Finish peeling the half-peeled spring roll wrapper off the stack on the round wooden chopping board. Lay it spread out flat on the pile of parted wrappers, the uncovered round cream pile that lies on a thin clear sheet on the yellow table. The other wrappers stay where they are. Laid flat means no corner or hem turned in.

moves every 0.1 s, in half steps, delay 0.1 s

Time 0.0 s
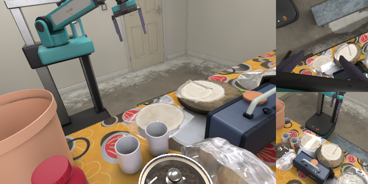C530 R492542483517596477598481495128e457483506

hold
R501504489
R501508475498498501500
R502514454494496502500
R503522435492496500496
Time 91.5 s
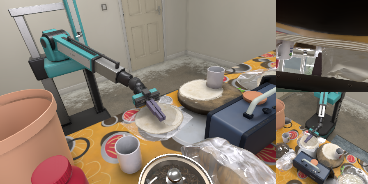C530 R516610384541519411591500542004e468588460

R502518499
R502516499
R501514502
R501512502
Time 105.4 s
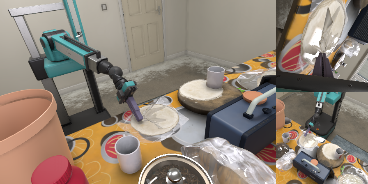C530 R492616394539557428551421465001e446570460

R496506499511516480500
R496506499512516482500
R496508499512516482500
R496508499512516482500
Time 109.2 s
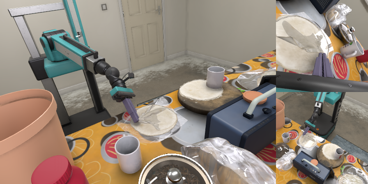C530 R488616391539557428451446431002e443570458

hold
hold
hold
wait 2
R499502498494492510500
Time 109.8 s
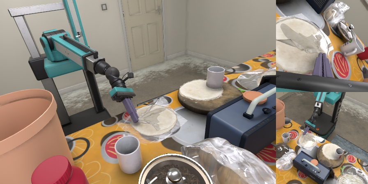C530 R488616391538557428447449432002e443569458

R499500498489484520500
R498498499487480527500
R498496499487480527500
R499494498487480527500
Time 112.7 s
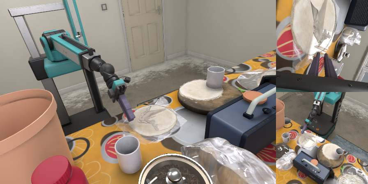C530 R483610388538558428538419455016e439564455

R510482506485478529500
R510486507487478529500
R513490509487476529500
R515490508487476529500
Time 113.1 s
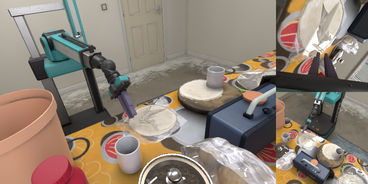C530 R485606389537560429563428472016e441560456

R517492510487476529500
R519492509487478529507
R520496511487476527500
R520498511487476527515
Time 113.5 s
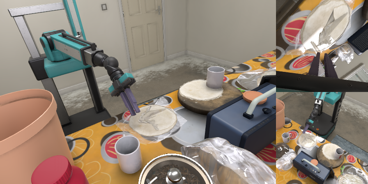C530 R489604391537561430580441491016e444558457

R517498510487476527500
R519498509487476529509
R519500509489476528500
R519502509489476528509
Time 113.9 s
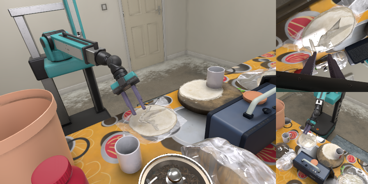C530 R493604394537562431590459511040e448557458

R517502510487476527500
R517502510487476527507
R515504508489476526500
R515504508489476526500
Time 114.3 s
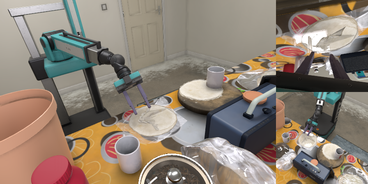C530 R496605396536563431593479530056e451557459

R515504508489476528500
R512504507489476526500
R507502504492484517500
R502500501497494505503
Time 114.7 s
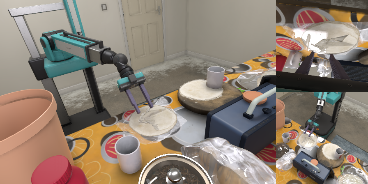C530 R499605397536564432590497544056e454557460

hold
hold
hold
hold
hold
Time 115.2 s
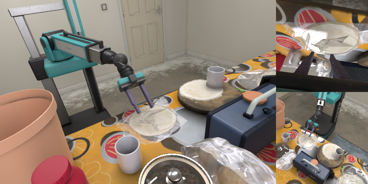C530 R499605397536564432588500547059e454557460

hold
R502500499500504500500
R506500498500506500500
R508500498500508500500
R507500496500512500494
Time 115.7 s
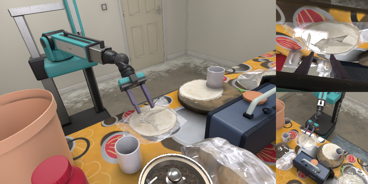C530 R500605397534564431590500544059e456557460

R508502498500516500500
R508502498500518500486
R507502496500520500500
R509502495500524500489
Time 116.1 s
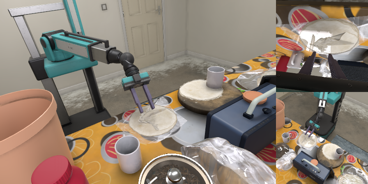C530 R501606396526564428594500534045e462557461

R510504497500528500500
R510506497500532500489
R509506495501536502500
R509506495501538502492
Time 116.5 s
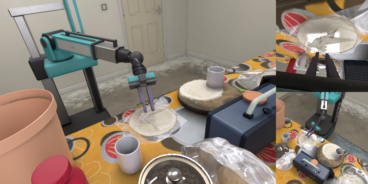C530 R503607396510564424599500513023e473558462

R510508497500536500500
R508510498500536500500
R506512500500532500500
R508512500500530500500
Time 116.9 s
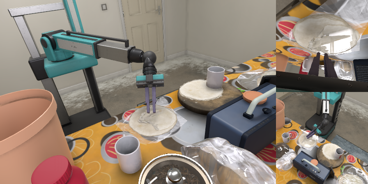C530 R505609395490565424599500487015e488560460

R506512498500524500500
R506514498500518500500
R504514501500510500500
R504512501
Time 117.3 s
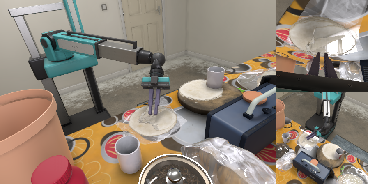C530 R506611395478564427596500471015e499562458

R504512499
R502512499500500500500
R502510499
R502508499
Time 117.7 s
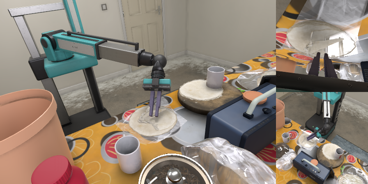C530 R507614395478564427596500471015e501565458

R500508500
R500508500
R500506500
R500504500
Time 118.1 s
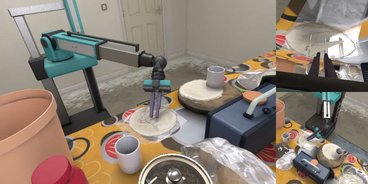C530 R507615395478564427596500471015e501566458

hold
hold
R500500500
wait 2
R500502500
R500506500
R500508500
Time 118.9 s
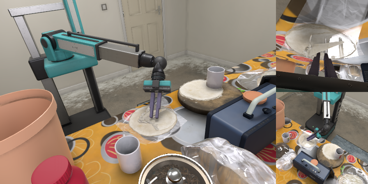C530 R507616395478564427596500471015e501567458

R500508500500500500497
R500508500500500500496
R500510500500500500509
R500510500502500499509
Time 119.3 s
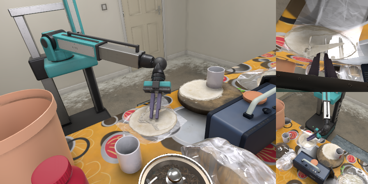C530 R507617395478564426596500471011e501568458

R496510501
R494508502502500501512
R492508502
R492510502502502499506
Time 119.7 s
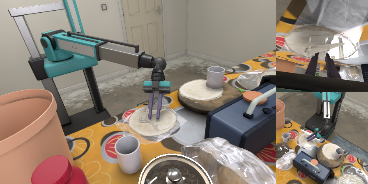C530 R507617395478564426596499471026e500568458

R490508503
R490508503502500499507
R490508503
R490510503502500501507
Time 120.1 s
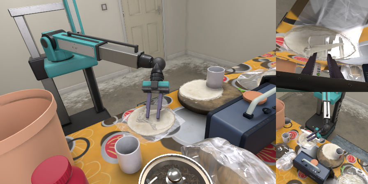C530 R505617396478564426596499471037e499568459

R492508500
R492508500502502499506
R490508501
R490508503502500499507
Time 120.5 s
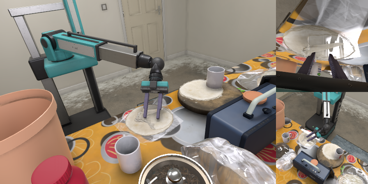C530 R504617396477563426596500471049e498568459

R490508503
hold
hold
hold
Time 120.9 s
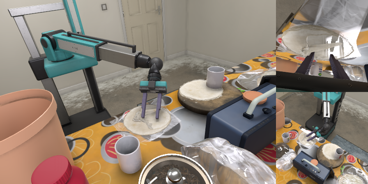C530 R502617396478563426596500471055e496568460

R498512501
R498514501502502501500
R498516501505502503500
R498518501
R498520501
hold
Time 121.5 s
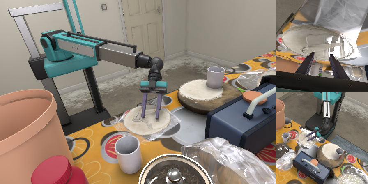C530 R502617396477563426596501471055e497568459

R500520500504500501507
R502522499
R504522499504500501513
R508522498
R512522497504500499508
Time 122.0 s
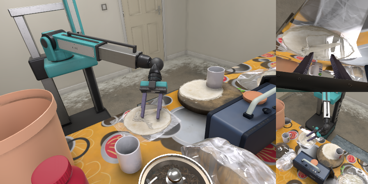C530 R502617396477563426596501471066e497569460

R512522497
R512522497506500500508
R512522497
R510524497
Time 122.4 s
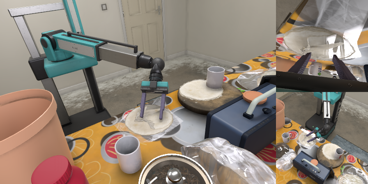C530 R504617396476563426595501470079e499569459

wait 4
R504526499
R504528499
R506528498506500500507
R508528498
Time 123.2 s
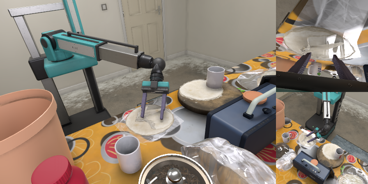C530 R504617396476563426595501470079e500569459

R510528497506498500512
R510530497
R512530497506500500518
R512528497506500500500
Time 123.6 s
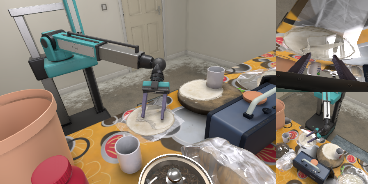C530 R505617396476562426595501470079e500569459

R512530497506498500523
R512528497
R512530497
hold
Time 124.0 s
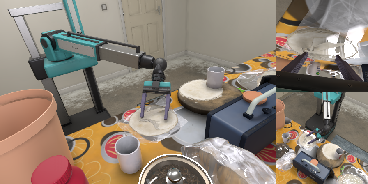C530 R507617395476562425595501470100e502569459

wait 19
R506528498508500500507
R508530498
R509530495507500502511
R510530497
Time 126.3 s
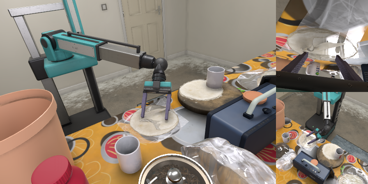C530 R507617395476562426595500470100e502569458

R510530497506498500515
R510530497
hold
hold
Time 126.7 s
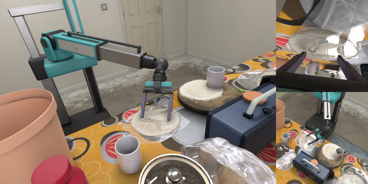C530 R508617395476562425595501470112e503570458

hold
hold
hold
R506530498508500500506
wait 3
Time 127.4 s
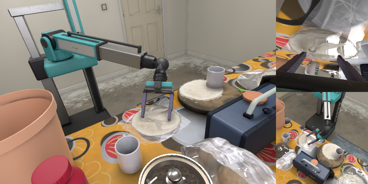C530 R508617395476562425595501470112e504569458

hold
hold
R503528497506498500507
hold
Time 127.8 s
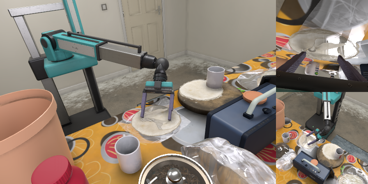C530 R508617395476562425595501470115e504569458

R504530499507500502505
hold
R504530499508498500504
hold
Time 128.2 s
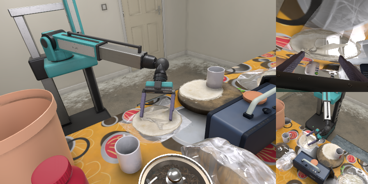C530 R509617395476562425595500470124e504570458

R503530497507500502500
hold
hold
hold
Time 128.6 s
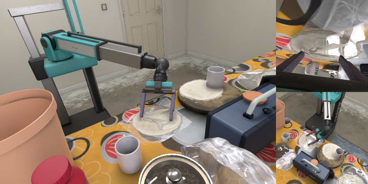C530 R509617394476562425595501470126e504570458

R504518499
R504504499
R504484499
R503462503506500500490
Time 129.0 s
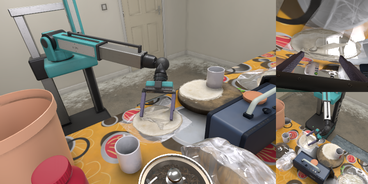C530 R509616395476563426595501470127e504568458

R503444512506500498490
R505444519506500498472
R508456523
R508470523502500499500
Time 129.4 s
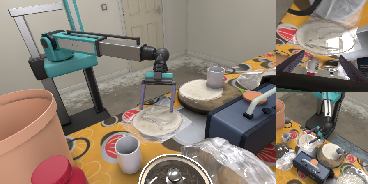C530 R510607397477566428595501470127e504558458

R504486515
R502496506
hold
hold
hold
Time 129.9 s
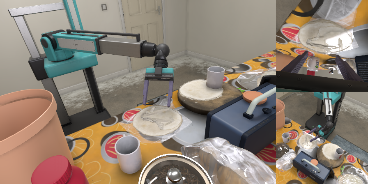C530 R511603400477567429595501470100e505554461

hold
R499500502501500496500
R498500507500500494495
R496498509499500490500
R497498511498500486484
R496498514497500482500
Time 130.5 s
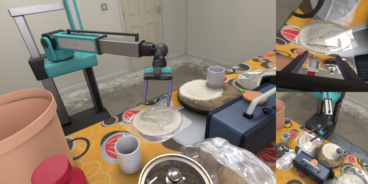C530 R511603401480567429595497470100e502553462

R494498516498500478485
R494498516497502474500
R494498516498502469484
R494498516497500466500
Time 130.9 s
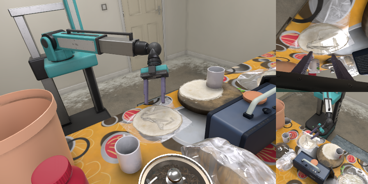C530 R510602404490568428594482470069e494552466

R494498514497500466485
R494500514496500464500
R494500516496500464488
R492500517496500462500
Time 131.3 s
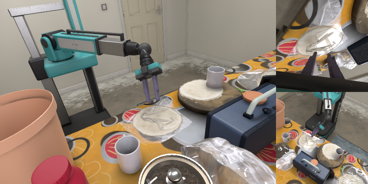C530 R508602407507567426586458471037e482553471

R494500514496500462495
R493502512496500462500
R493502512496502462500
R493504512496502462500
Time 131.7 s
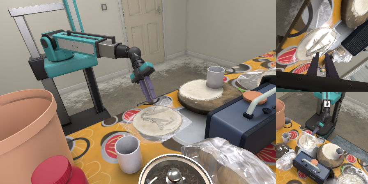C530 R507602410522561424573438472020e468557476

R493506512496500462500
R493508510496500462500
R492508508496500464500
R493510506497500466500
